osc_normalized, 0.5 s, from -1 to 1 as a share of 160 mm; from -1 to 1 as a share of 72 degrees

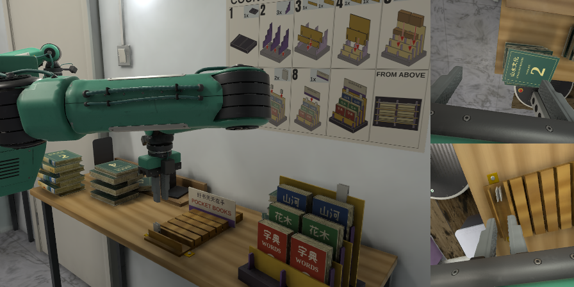R 410 -208 911, -2 1 -100, 100 -3 -2, 16. L 443 491 1096, 1 0 -100, 0 -100 0, 110. Base. Camera -147 -945 1283, 70 67 -24, 69 -73 -1

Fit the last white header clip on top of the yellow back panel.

[-0.025, 0.078, -0.230, -0.004, 0.002, 0.000, 0.70, 0.000, 0.000, 0.000, 0.000, 0.000, 0.000, -1.00, 0.000, 0.000, 0.000]
